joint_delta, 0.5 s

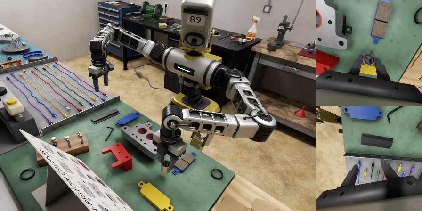R joints 131 67 -122 114 -74 90 -65, 380 -310 148, 0 0 -100, 96 29 0, 64. L joints 87 46 -82 95 88 -96 48, 476 219 84, 0 0 -100, 1 100 0, 37. Torso joints 360. Base. Camera 884 500 664, -64 -53 -56, -67 74 6

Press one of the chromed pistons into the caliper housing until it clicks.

R502500502499502503500500 L572401504574574459683490 T498 B500500500
